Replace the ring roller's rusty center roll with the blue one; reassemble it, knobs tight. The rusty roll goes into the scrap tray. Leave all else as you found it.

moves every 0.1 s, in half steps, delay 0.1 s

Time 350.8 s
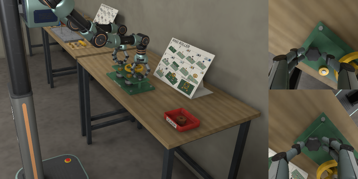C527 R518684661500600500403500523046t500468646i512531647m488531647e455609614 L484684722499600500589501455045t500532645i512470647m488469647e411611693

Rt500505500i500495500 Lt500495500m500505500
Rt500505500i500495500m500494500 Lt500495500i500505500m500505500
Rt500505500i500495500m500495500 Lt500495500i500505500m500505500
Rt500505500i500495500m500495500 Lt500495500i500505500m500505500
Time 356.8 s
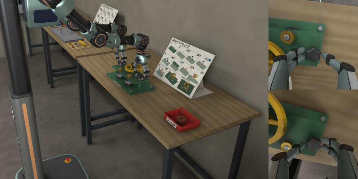C527 R518685661500600500579500438046t500468645i512531647m488531647e455609614 L484685722500600500439500579045t500532645i512469647m488469647e411611693

R496498498500384500500 L497498499500386500500
R497496499500384500500 L497498499502384499500
R497496499500386500500 L496498498502386499500
R497498499500384500500 L498498497500384500500
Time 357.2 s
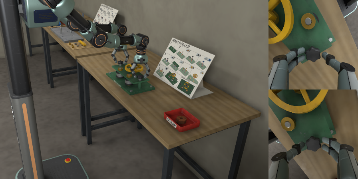C527 R518685661500600500598500522046t500468645i512531647m488531647e455609614 L484685722500600500400500503045t500532645i512469647m488469647e411611694

R496498498500388500500 L499496498500388500500
R498498497501384502500 L497496499500386500500
R499498498501384502500 L497498499500384500500
R499496498500384500500 L497498499502384499500
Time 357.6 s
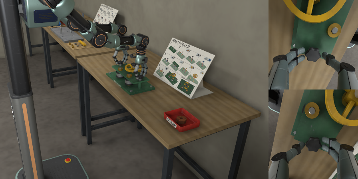C527 R518685661500600500547500588046t500468645i512531647m488531647e455609614 L484684722499600500432499426045t500532645i512469647m488469647e411611694

R496496498499386498500 L497498499502386499500
R496498498500386500500 L496498498500386500500
R497498499500384500500 L496496498500384500500
R499496498500386500500 L497496499502386499500
